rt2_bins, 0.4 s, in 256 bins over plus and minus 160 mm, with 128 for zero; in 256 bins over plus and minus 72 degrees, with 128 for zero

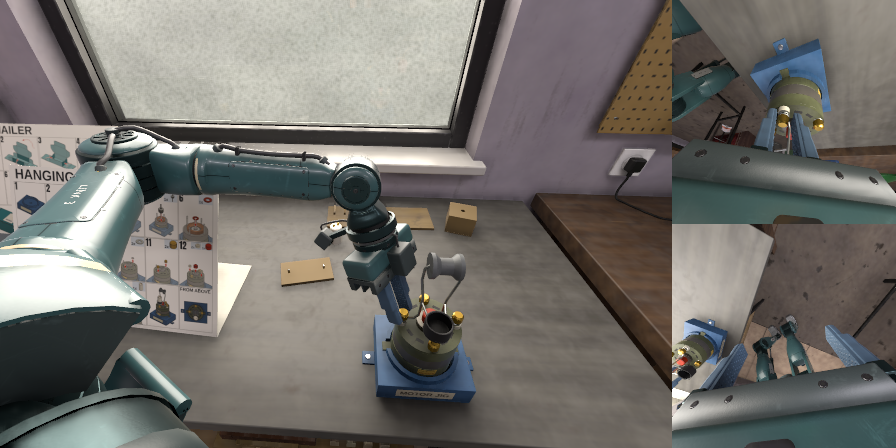R 351 -261 284, 1 0 -100, -37 -93 0, 110. L 391 124 142, -4 -43 -90, 100 -9 0, 21. Base. Camera 101 48 526, 66 44 -61, 55 -83 0

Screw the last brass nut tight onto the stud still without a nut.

0 128 128 128 128 128 128 0 124 127 128 128 127 197 205 128 128 128
